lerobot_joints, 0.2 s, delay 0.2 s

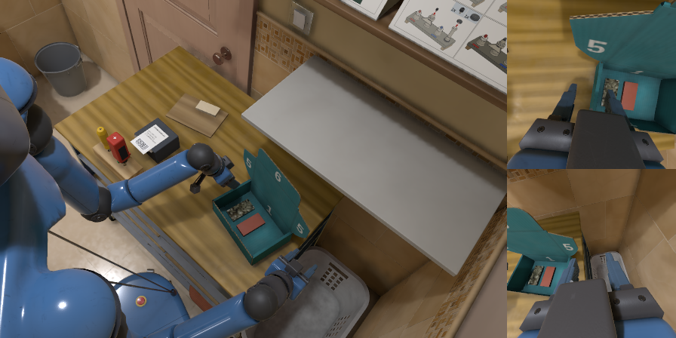R joints 9 -5 125 23 -70 -24, 550 -206 235, 78 25 -57, 31 -95 0, 52. L joints -9 2 112 -5 -88 12, 528 167 130, 44 3 -90, 8 -100 1, 54. Torso joints 775. Base. Camera 212 -401 1241, 31 43 -85, 87 -49 7
{"right_j1.pos": 9.0, "right_j2.pos": -4.8, "right_j3.pos": 125.2, "right_j4.pos": 23.2, "right_j5.pos": -70.0, "right_j6.pos": -24.4, "right_grip.pos": 55, "left_j1.pos": -8.9, "left_j2.pos": 2.0, "left_j3.pos": 111.8, "left_j4.pos": -5.4, "left_j5.pos": -88.4, "left_j6.pos": 12.3, "left_grip.pos": 58, "t1.pos": 774.7, "forward.pos": 0.0, "left.pos": 0.0, "turn_left.pos": 0.0}

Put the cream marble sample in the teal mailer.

{"right_j1.pos": 8.9, "right_j2.pos": -4.7, "right_j3.pos": 125.2, "right_j4.pos": 23.1, "right_j5.pos": -70.0, "right_j6.pos": -24.3, "right_grip.pos": 56, "left_j1.pos": 7.9, "left_j2.pos": 5.1, "left_j3.pos": 109.9, "left_j4.pos": 2.8, "left_j5.pos": -91.3, "left_j6.pos": -10.5, "left_grip.pos": 65, "t1.pos": 774.7, "forward.pos": -0.1, "left.pos": -0.1, "turn_left.pos": 0.0}
